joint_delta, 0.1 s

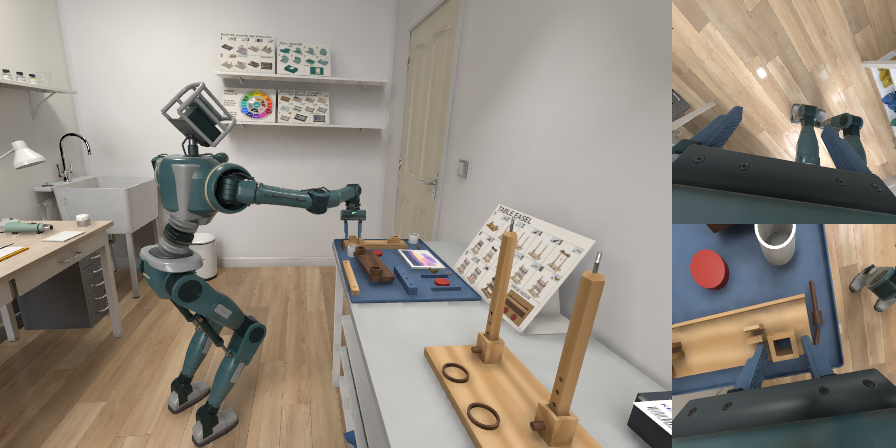R joints 78 38 -75 56 -110 103 147, 558 -381 43, -17 -19 -97, -75 66 0, 48. L joints 98 82 -88 128 97 -97 46, 330 332 135, 0 0 -100, 0 -100 0, 110. Torso joints 319. Base. Camera -574 -1286 514, 72 64 -28, 67 -74 3

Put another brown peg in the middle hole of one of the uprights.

R496500499499499495500500 B500500500
